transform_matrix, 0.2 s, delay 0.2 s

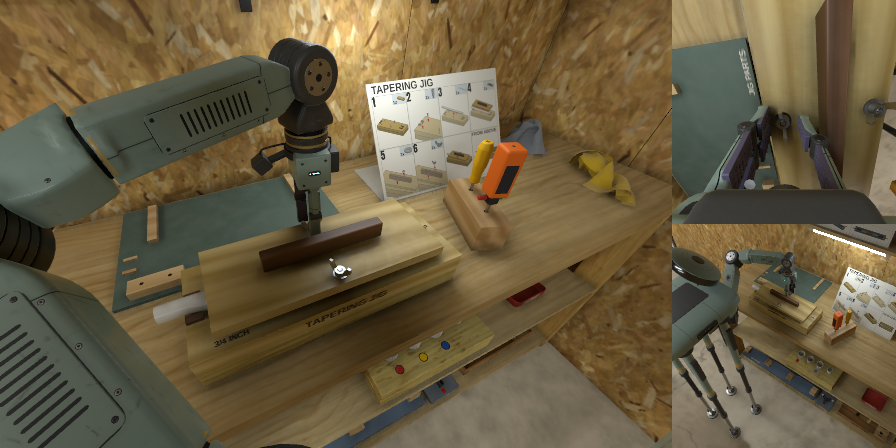R 621 -166 133, 0 1 -100, -99 13 0, 36. Base. Camera 233 -35 476, 68 -32 -66, -42 -91 0
matrix: -0.132 -0.991 0.000 0.621 -0.991 0.132 0.006 -0.166 -0.006 0.001 -1.000 0.133; gripper: 0.036
base: 0.000 0.000 0.000

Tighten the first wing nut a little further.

matrix: -0.131 -0.991 0.001 0.622 -0.991 0.131 0.004 -0.167 -0.004 0.000 -1.000 0.132; gripper: 0.000
